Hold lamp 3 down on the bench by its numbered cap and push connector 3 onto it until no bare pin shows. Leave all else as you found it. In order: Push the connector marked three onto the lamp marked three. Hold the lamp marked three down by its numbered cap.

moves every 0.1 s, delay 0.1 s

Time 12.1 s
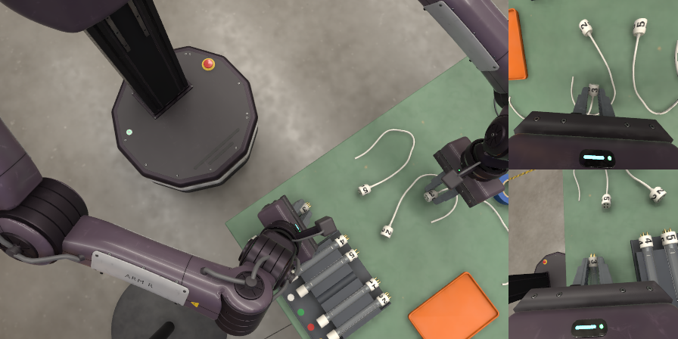C580 R523694267537583542554518418017e427629259 L588692273485595472457519588018e545611348

R498499501497500498500 L477486513
R499500500497500498500 L481495511
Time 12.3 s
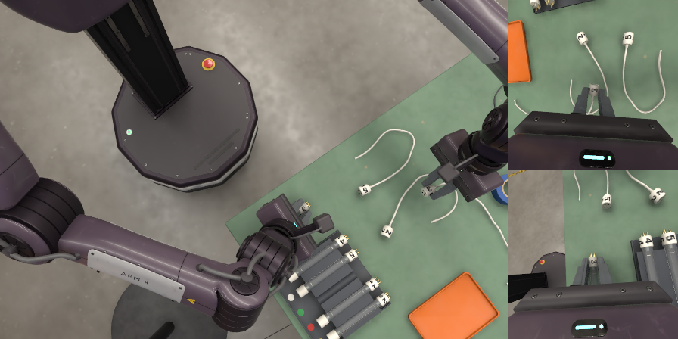C580 R523694267538583540555515418017e425629259 L583686276485595472458520588018e543617353

L483499509e498509509
R500500500498500499500 L484498508500500500500e506502515
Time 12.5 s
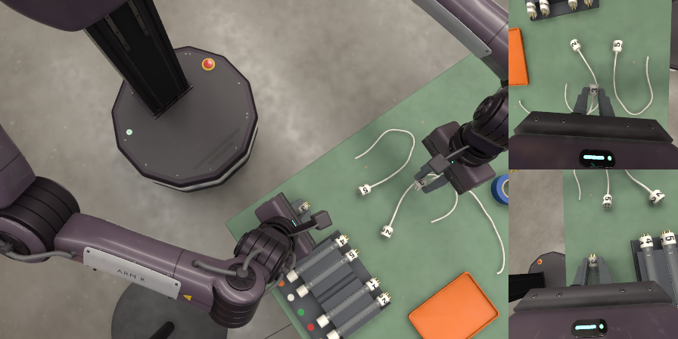C580 R523694267539583539555512417017e424630259 L579685278485595472457520588018e542621356

R499500500498500498500 L484496507500500499500e516492522
R498500501497500498500 L475499512500501500500e517493528
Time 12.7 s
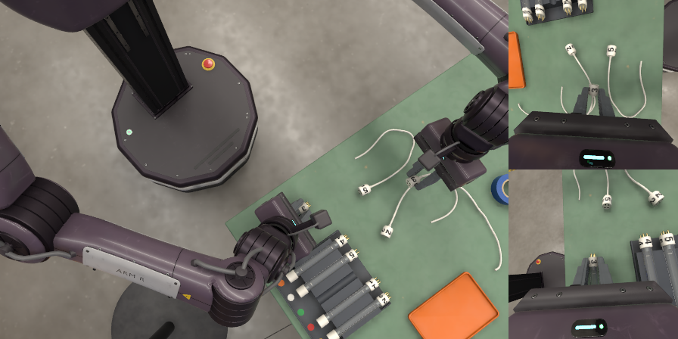C580 R523694267540584538555511417017e424630259 L576685280485595472457520588018e543623360

R498500501494500497500 L460501518501500502500e510501531
R499500501492500495500 L448501516503499503500e505502524
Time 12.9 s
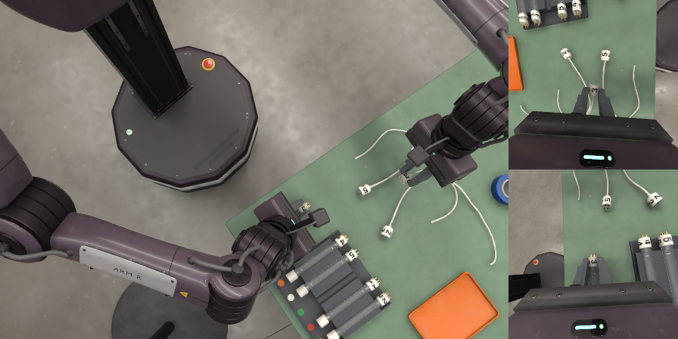C580 R523694267541584536555508417017e422631259 L571685282486595472458520588018e547621367

R499500501492500495500 L445499505505499504500e506494505
R499500500493500495500 L448499491508498505500e506485481
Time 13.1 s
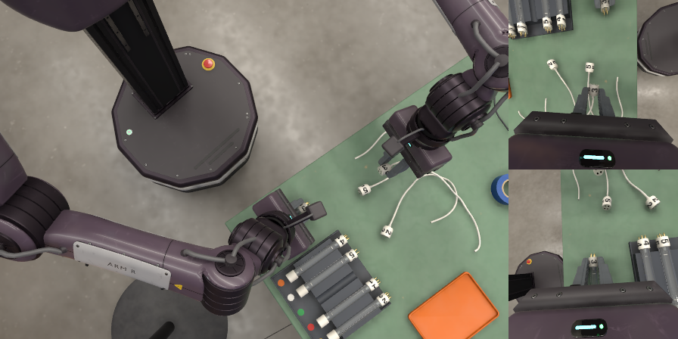C580 R523694267544584531555501417017e419632260 L560685286484595474457517588018e548622373

R499500500493500494500 L455500476510496506500e503477457
R499500500493500495500 L462503471512496507500e497473444
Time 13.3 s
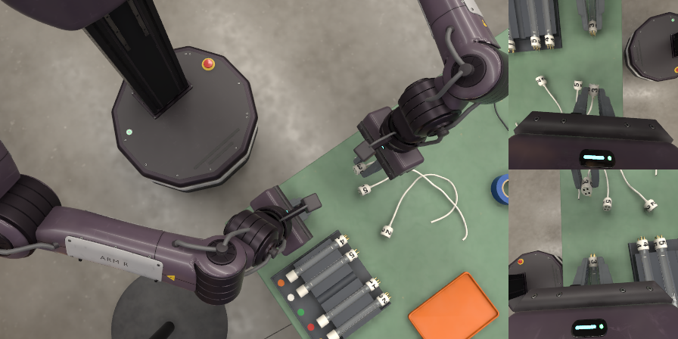C580 R523694267548584526555494417017e416633260 L548685285481596479455511589018e549620371

R499500500493500496500 L470509478514495508500e489474442
R499500501494500496500 L478513487514495507500e482479448
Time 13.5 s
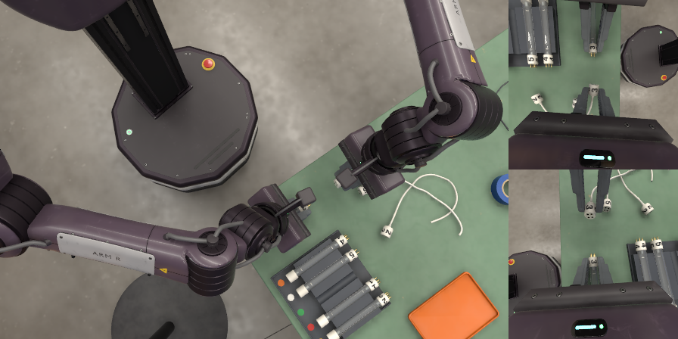C580 R523694267551583522555488417017e413633261 L540686278476596487452500588018e549614359

R499500501495500497500 L485515493512496506500e477483454
R499500501496500498500 L490513496508497505500e477487463
